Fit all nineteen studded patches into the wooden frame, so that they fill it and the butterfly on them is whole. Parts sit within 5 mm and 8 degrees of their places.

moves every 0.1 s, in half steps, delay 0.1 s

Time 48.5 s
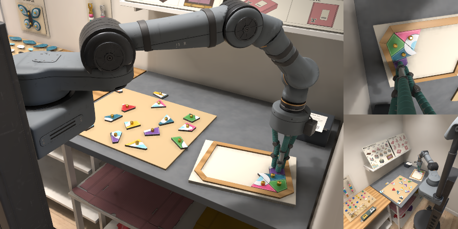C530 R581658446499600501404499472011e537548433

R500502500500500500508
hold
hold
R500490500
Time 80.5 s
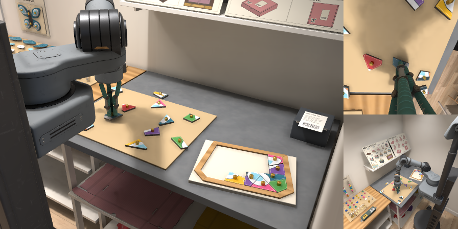C530 R446656521499600499532500405011e450526502

R531450470498476499500
R553462450498460499500
R570474437500446500500
R581488428500438500500
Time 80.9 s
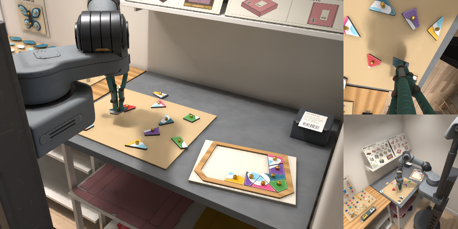C530 R455646513500600499554500416011e455517494

R585498423498434499500
R586500421498432499500e570494450
R586500421500432500500e573496440
R586500419500432500500e573500438
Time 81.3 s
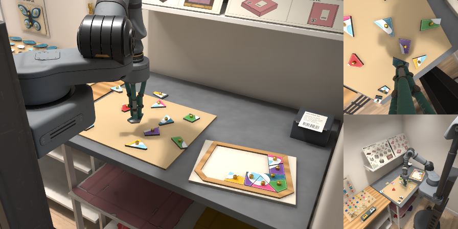C530 R473645496499600499588500452011e470513484

R586500421501432498500e572498437
R586502421499432497500e570500435
R587502422498432499500e570498435
R587500422498432499500e569498426
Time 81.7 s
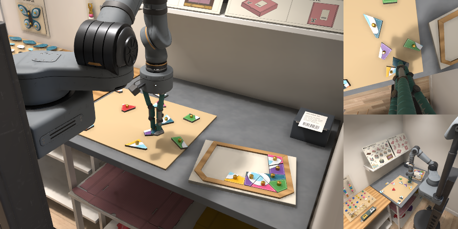C530 R492646478500600500600500501011e486513469

R587498422501432498500e563500424
R586500421501432498500e561502425
R587500422498430499500e561504425
R587500422498430499500e556508422
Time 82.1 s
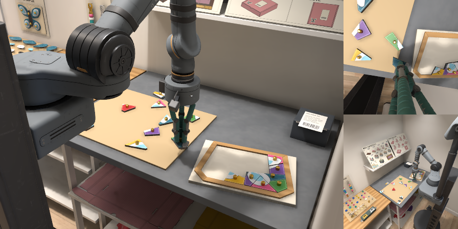C530 R511646461499600500586500550011e501513452

R587502422499432497500
R579510427501438498500
R570518437501446498500
R550528458499460497500
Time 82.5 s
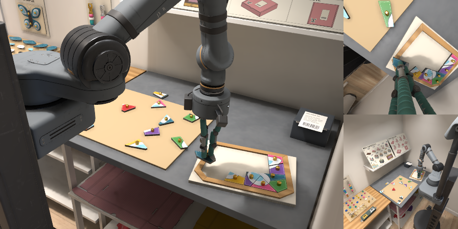C530 R529647445499600501553500585011e513515435

R527536475499476497500
R511532491
R504524499
hold
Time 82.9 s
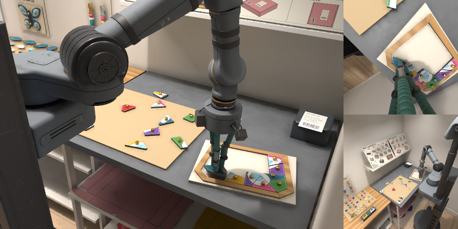C530 R534654440500600500539500592011e519522431

R499504502
hold
hold
R500500500500498500500
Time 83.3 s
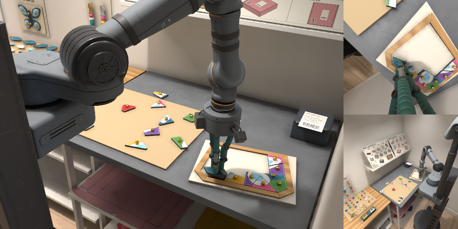C530 R534655440500600500539500592011e520523431

R498502499500486500500
R498504499498478499500
R498506499498484499500
R500508500
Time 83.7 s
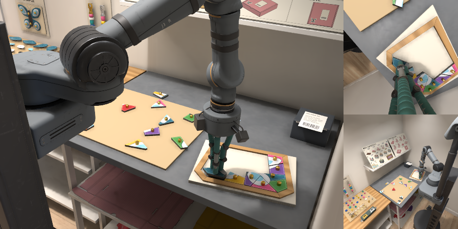C530 R534656440500600500529500596011e520524432

R500508500
R500508500
R501506496
R500502494
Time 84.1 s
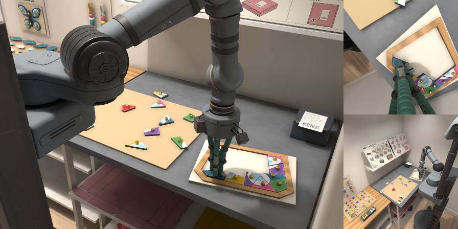C530 R534658440500600499528501596011e520525432

R500502494
hold
hold
R500500500
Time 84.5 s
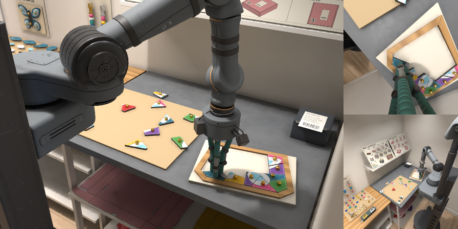C530 R534658439500600500528500596011e521526432

hold
hold
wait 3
R500500500500500500510
R500500500500500500508
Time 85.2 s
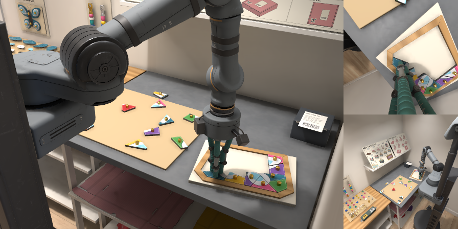C530 R534658439500600500528500596011e521526432

hold
hold
R500494500
R498480499
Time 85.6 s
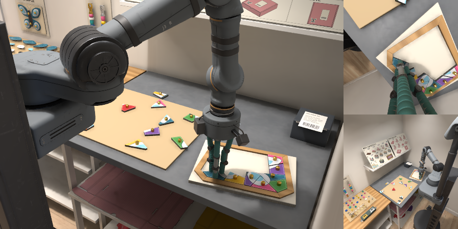C530 R534658439500600499528500596019e521526432

R496468507500498500500
R492460525502496501500
R483462551502494501505
R473474582503490499500
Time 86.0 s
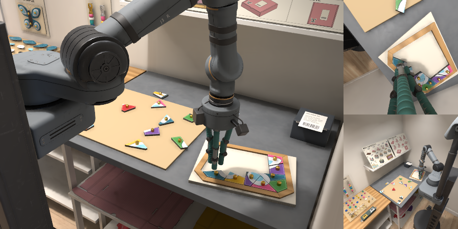C530 R533650443500600501526499597019e518520432

R466488602503486499500
R462496614503484499500
R461500616503484497500
R459500615503484497500
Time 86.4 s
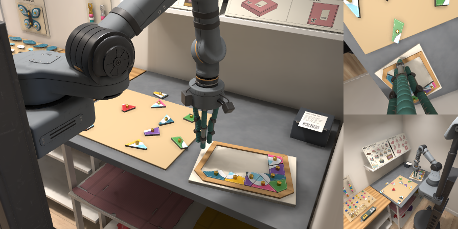C530 R525648465502600502515498599024e510517447

R459500615503484497500
R459500617503484497500
R461500618503484497500
R461498616503484497500
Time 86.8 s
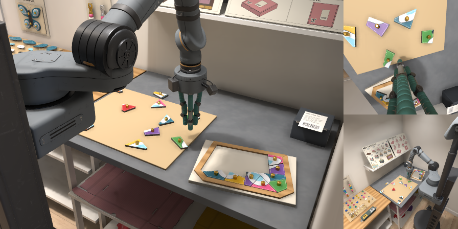C530 R516648491504600504503496600024e501519465

R461498616505484497500
R461498616505484497500
R461500616503486497500
R461500618503484497500e461532561
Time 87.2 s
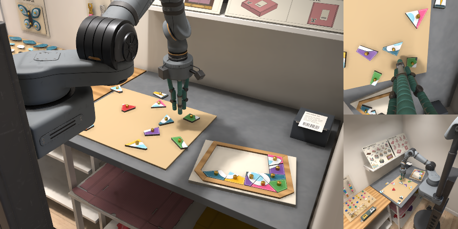C530 R508648517505600507491494599024e493523480

R461500616503484497500e462534557
R461498616504484495500e459534560
R464500614504484495500
R462500618504486495500
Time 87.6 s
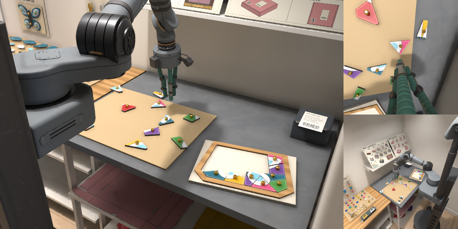C530 R499648543506599509479493597024e484530494

R464500614504486495500
R465504604504486495500
R471512587504488495500
R483526558503492497500
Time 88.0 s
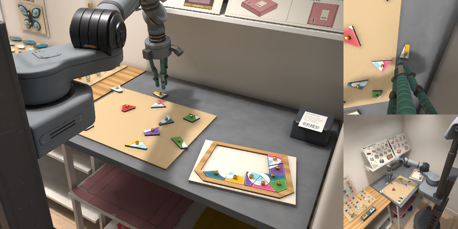C530 R491649566508599511468492594024e475541508

R494536532
R500536513
R503526505
R502512501
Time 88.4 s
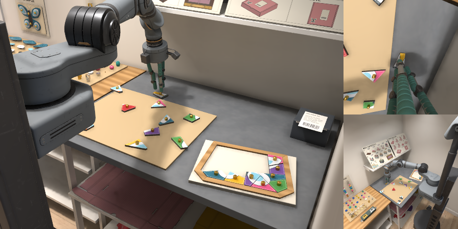C530 R489656572508599511466492594024e471552514

R500502500503500499500
hold
hold
R502508501
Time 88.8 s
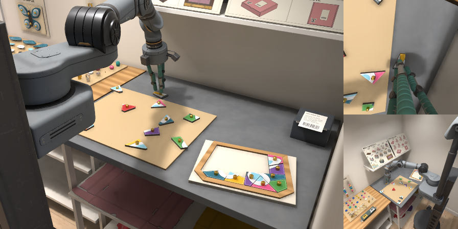C530 R489657572509599513466491593024e471552514

R501518503
R501520503
R501516503
R501508503
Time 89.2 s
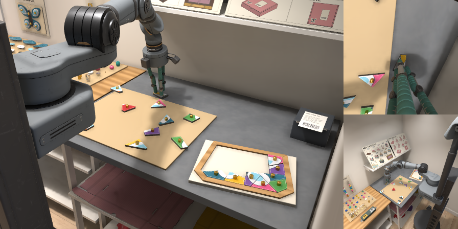C530 R489660573509599512466491594024e471555514

R500504500502500501476
hold
R500500500500500500500
hold
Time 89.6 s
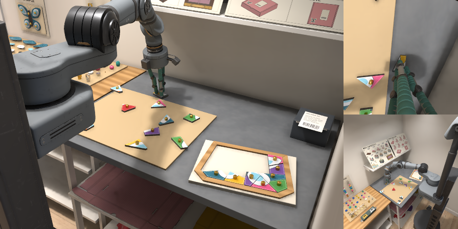C530 R489661573509599513466490593016e471556514

hold
hold
R501496498
R501478498
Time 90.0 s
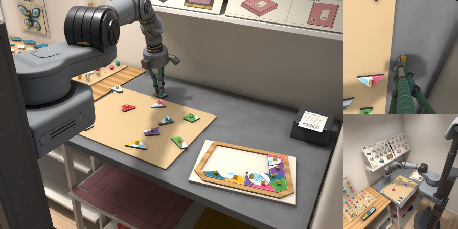C530 R489661573509599513466491593011e471556514

R504456495500502500500
R510440482499510502500
R521438463498522506500
R538450437499538508500
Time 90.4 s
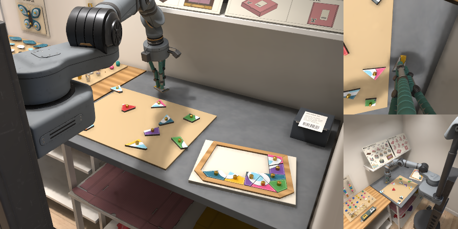C530 R491651570509599513471490595011e472548512

R551468416499552510500
R558484403496560511500
R559494400496564511500e553468442
R559500400497564509500
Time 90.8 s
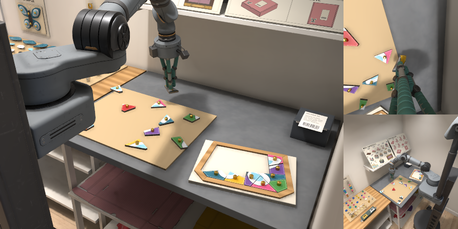C530 R502644552506599509512490599011e481535502

R562502396495564509500
R562502398496564507500
R560502402496564505500
R559500400494564506500
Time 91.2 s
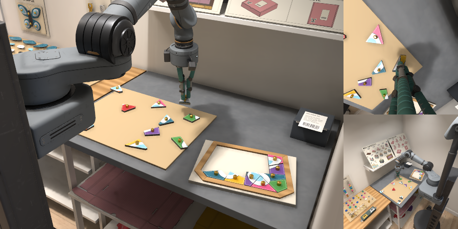C530 R516645530504600504558494581011e493529490

R562500398494564506500
R561502400494562504500
R561500400493562502500
R561500400493564502500
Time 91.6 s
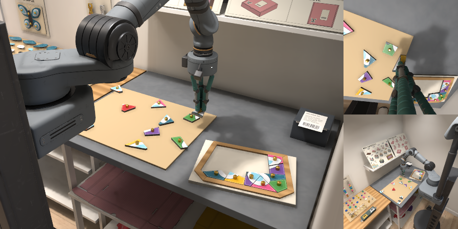C530 R529645507501600499590500544011e504526478

R558500401494564500500
R561500400492562499500
R561500400492562499500
R560502402492564497500
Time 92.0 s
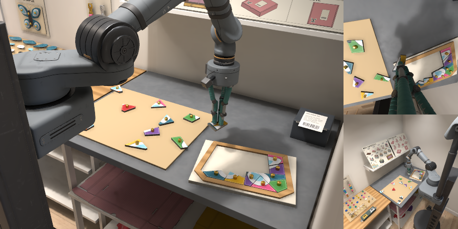C530 R542644485498600493600501497011e514524466

R561500400491564497500
R562500398491564495500
R561502400491562495500
R556510409491556495500
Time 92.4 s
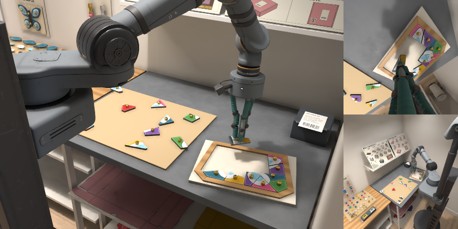C530 R556645463496599488586498450011e523526453

R549518422491550495500
R536530444493536496500
R519536468497518497500
R508534488499508497500
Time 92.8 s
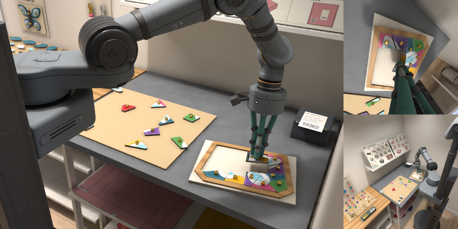C530 R565650448494599485565493425011e530532444

R503524499
hold
R499502502
hold
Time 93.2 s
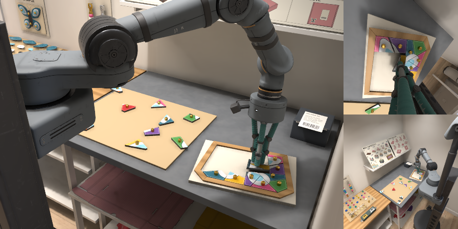C530 R566654447494599485563492423011e532537443

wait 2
R499504502500498500500
R499506502500496500500
R501508503
R501510503
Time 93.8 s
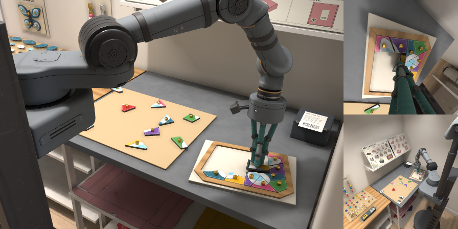C530 R565655447495599485565492424011e532537444

R500510500
R500510500
R501508498
R502504494
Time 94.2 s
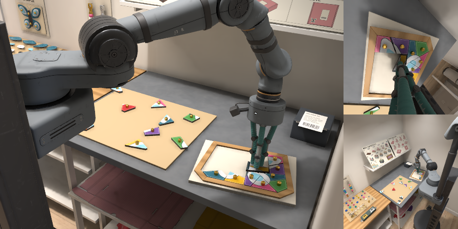C530 R565657447495599485565492424011e532539444

R503502492
R501502496
hold
hold
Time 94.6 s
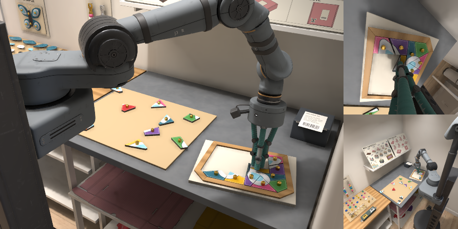C530 R566658446495599485565492424011e533540443

R500502500498500499510
R500502500500500500508
R500502500500500500500
hold
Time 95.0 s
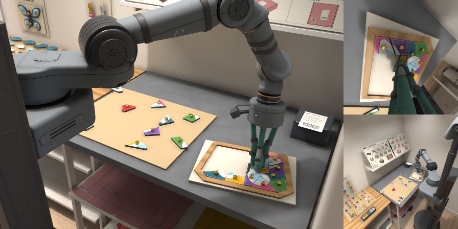C530 R566658447495599484565492424019e533540444

R500492500
R499476502
R490464509500496500500e485470495
R475460519501488503500e480462502
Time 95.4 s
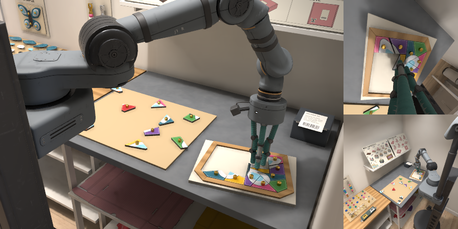C530 R566654447495599484565491425019e532538444

R454466537503478503505
R431478561504466506500
R413490576504458506500
R407496583504454506500
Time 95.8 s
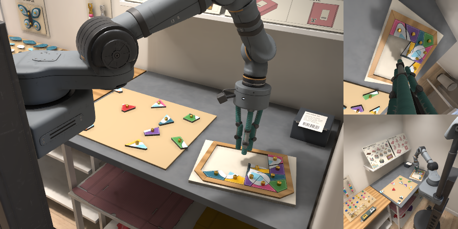C530 R554648457496599486579495439024e526528448

R406500580504454506500
R405502582506454506500
R405500582506454506500
R406500580504454506500
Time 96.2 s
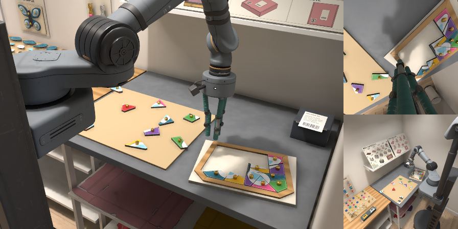C530 R533648475497599489596499471024e515522461

R405500582504454506500
R405500582506454506500
R405500582507454504500e435500550
R408500581505454504500
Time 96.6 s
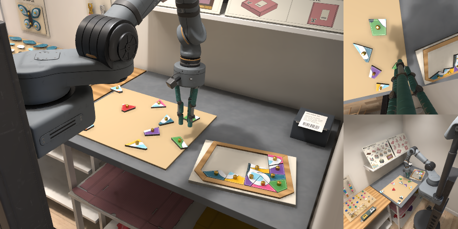C530 R512648493498600491600503507024e501520475

R406500580505454504500
R404500584506452502500
R407500583506454502500
R406500580504454501500
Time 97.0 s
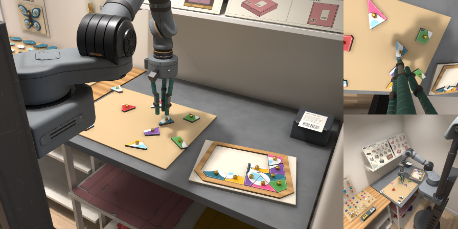C530 R491648512499600494591503542024e485521487

R406500580504452501500
R404500584506452502500
R410500580506456502500
R418502569504460499500
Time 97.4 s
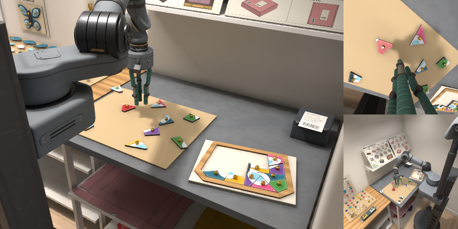C530 R470648530500600497570502572024e469523498

R437512557504468499500
R460526537502480501500
R482530517502490501500
R494526506
